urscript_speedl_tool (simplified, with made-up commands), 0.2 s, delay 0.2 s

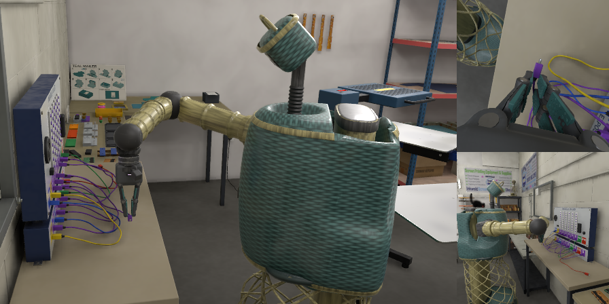R -280 616 1317, 3 99 -14, -97 0 -24, 12. Base. Camera 694, 2 30 95, 100 -5 0

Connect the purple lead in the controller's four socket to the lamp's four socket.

speedl(in_tool([-0.106, 0.085, -0.192, 0.00, 0.07, 1.05]), a=5)
rq_move(255)
set_base([0.000, 0.000, 0.00])
